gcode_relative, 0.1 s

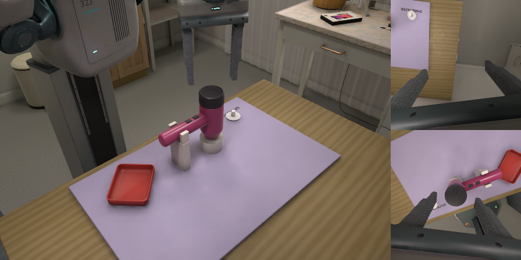R 515 -60 221, 0 0 -100, -70 -71 0, 84. L 692 277 348, 0 0 -100, 0 100 0, 128. Camera 842 -577 568, -46 63 -63, 82 57 -3

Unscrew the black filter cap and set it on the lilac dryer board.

G4 P0
